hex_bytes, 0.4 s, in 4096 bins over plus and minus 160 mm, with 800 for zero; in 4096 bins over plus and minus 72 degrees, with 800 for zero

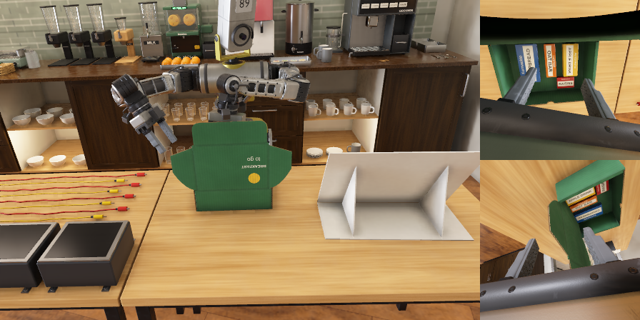R -247 453 1015, 51 85 -14, 27 0 96, 71. L -68 497 1051, -10 98 -15, -96 -6 26, 70. Base. Camera 702, -2 46 89, 100 4 0

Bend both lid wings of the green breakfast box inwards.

8008008008008008005B384149946172C87AA345C6800800800
